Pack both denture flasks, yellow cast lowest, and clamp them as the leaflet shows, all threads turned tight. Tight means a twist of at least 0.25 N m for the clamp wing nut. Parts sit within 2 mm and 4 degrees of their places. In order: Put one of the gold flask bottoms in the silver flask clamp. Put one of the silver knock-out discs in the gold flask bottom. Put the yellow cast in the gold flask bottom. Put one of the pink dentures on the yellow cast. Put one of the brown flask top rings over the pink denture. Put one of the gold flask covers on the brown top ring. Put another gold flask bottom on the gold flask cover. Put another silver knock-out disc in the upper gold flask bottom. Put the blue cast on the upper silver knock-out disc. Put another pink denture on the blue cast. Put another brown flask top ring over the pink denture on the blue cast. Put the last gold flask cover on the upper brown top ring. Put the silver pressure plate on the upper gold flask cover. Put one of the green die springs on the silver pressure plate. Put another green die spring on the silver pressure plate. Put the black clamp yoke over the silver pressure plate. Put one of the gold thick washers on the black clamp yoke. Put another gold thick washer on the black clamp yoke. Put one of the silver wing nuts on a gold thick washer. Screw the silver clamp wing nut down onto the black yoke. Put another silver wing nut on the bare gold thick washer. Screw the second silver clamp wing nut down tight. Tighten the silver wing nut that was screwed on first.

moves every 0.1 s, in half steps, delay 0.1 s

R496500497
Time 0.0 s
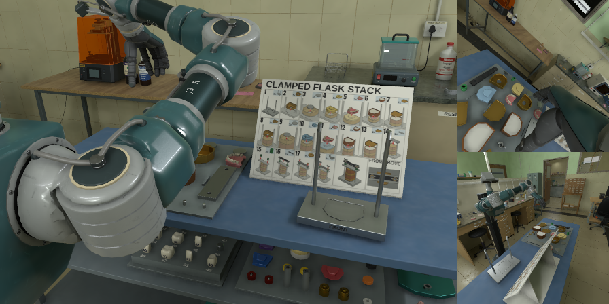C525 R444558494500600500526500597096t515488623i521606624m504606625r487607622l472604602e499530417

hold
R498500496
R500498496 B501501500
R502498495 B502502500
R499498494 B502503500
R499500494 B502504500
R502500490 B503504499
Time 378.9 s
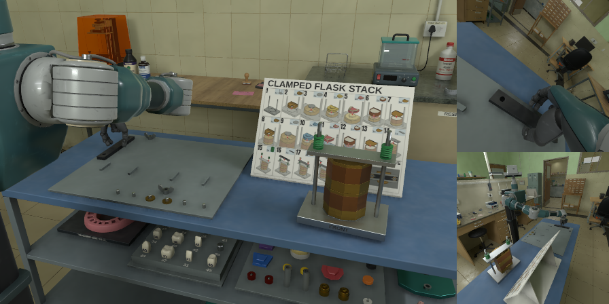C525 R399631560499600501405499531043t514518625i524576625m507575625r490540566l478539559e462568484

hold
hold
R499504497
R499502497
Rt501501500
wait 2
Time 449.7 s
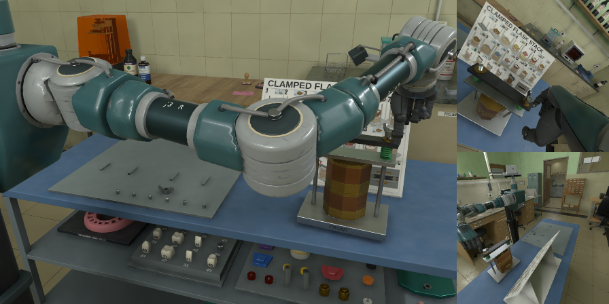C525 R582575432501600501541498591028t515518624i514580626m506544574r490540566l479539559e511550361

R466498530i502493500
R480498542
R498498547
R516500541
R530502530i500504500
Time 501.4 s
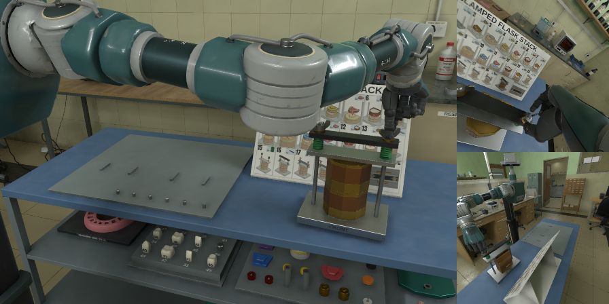C525 R584577443500600501555499584012t515527625i515566625m506543575r490540566l479539559e513531365

hold
hold
R496498498
hold
R495498497
hold
R496498500
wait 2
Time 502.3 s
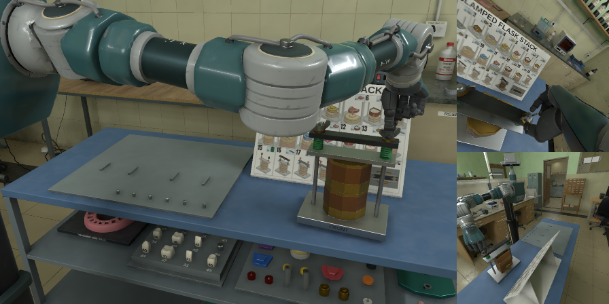C525 R584576443500600501555499584012t515527625i515566625m506543575r490540566l479539559e513531365

R496498498500514500500
R496498498500528500500
R496498498500536500500
R496498500500536500500
R497498501501536498500e500500500
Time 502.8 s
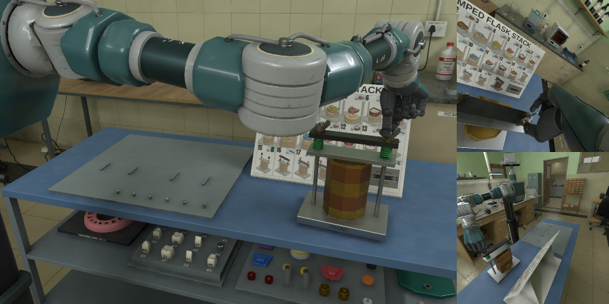C525 R584576443500600501567499574012t515527625i515566625m506543575r490540566l479539559e512531364

R497498501501536498500
R496498500500536500500
R496498500500534500500
R497498501500534500500
R496498498500534500500
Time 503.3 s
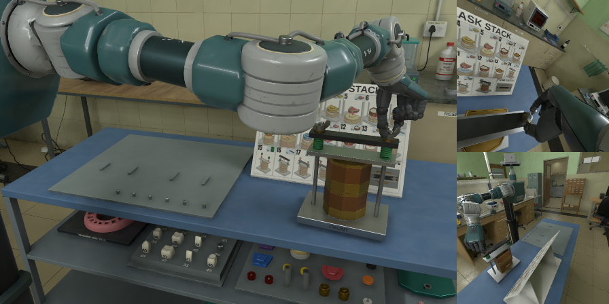C525 R584576444500600502586499550013t514527625i515566625m506543575r490540566l479539559e512530364

R496500498500536500500t502501500i499500500
R496500498500534500500
R497498496498522499500t505502500
hold
R497498496500502500500t506502500
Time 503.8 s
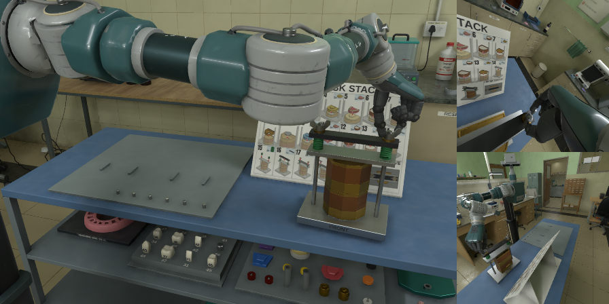C525 R584576444501600502597499526014t512526624i516567626m506543575r490540566l479539559e514529366

hold
Rt506502500i498499500
hold
R496500498500508500500t506502499
R496500498500518500500
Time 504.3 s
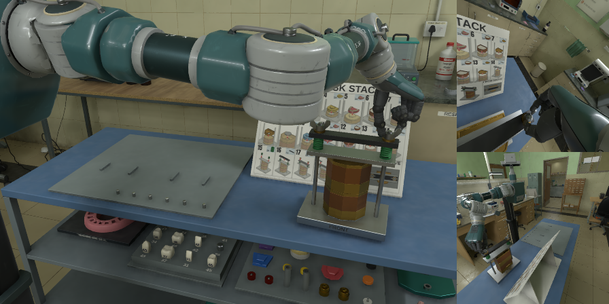C525 R584576444501600502597499526013t514527625i515567626m506543575r490540566l479539559e514529366

R496498498500526500500t506503499
R496498498500528500500i499499499
R496498498500528500500t506503500
R496498498500528500500
R496498498500530500500
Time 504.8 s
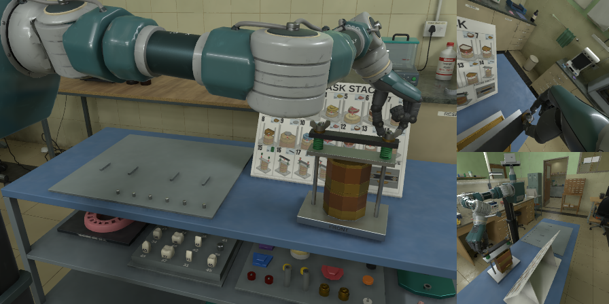C525 R584577444501600502600499507013t514527624i515566625m506543575r490540566l479539559e515527369

R496498498498530499500t502504499i500497499m500500499
R496498498498522499500t502508498i501493498m500500497r500500498l500500498
R498498499500512500500t502510498i502490498r500500497
Rt503511498i501490498m500500497l501500497
Ri501490498m500500497r500500497
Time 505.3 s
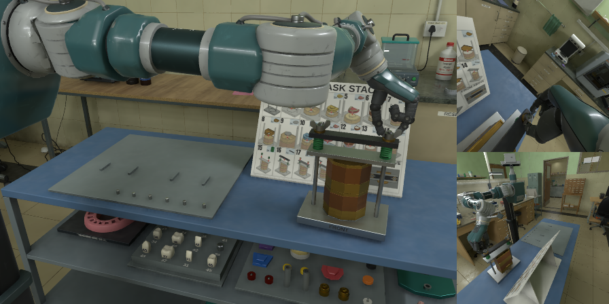C525 R584577444501600501599499488012t512528624i516565625m506543572r490540564l479539558e517526372

Rm500500497r500500497l501501498
R496498498500504500500t504504499i500496499m500500497l500500498
R495498497500512500500t504502500i499498500m500500497r500500497l500500498
R495498497500522500500t504501500i499499500r500501498l500501498
R496498498500528500500t504501500i499500499m500500499r500501500l500501500
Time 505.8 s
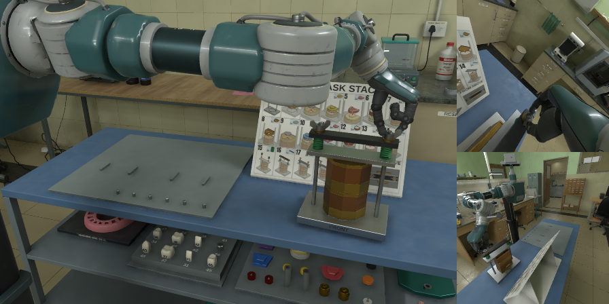C525 R584577444501600502599500484009t511530624i517564625m506543568r490540560l479540555e518526373

R496498498500530500500t505500500i499500499m500500501l500500501
R495498497499528502500i499500500m500500503r499500503l500499502
R495496497499528502500l500499502
R496498498498528499500t506502500i499497500
R496498498498528499500t506501500i499498499
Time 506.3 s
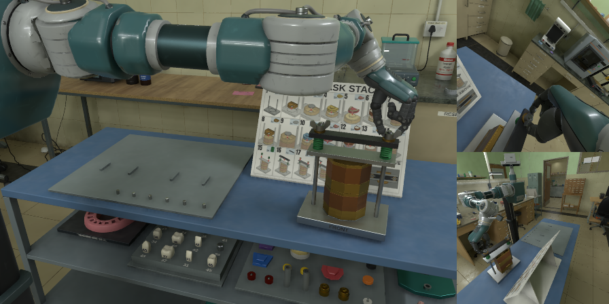C525 R584577444500600501593500462010t510530623i517565625m506543569r490541562l478540556e520524379

R495498497500518500500
Rt506501501i499498500
Rm500500501r500500501l501500501
R495498497500502500500t506502500i499497499l501500500
Rt506501500i499498499m501500500r501500500
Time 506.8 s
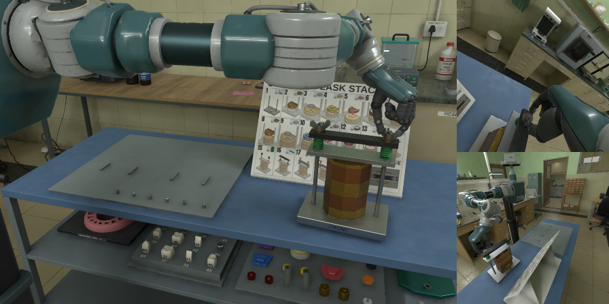C525 R584577444501600501587500451010t509529624i517565626m506543570r490541563l479540557e521523382

Rt506502500i499497499r500500499
R496498498500508500500
R496498498500518500500t506501501i499498500m499500501r500500501l500500501
R495498497500526500500
R495498497500528500500m499500502
R495498497499530502500r500500501l500500501
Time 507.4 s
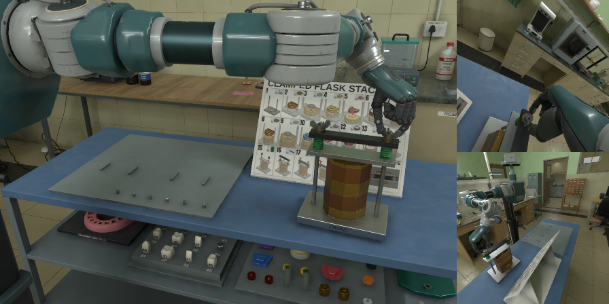C525 R584577444501600501582500443010t509529624i517565626m506543571r490541563l479540557e521522384

R495498497499530502500
R495498497500530500500t506500500
R495498497500528500500m500500501r500500501
R495498497500524500500
Rt507499501i498501500
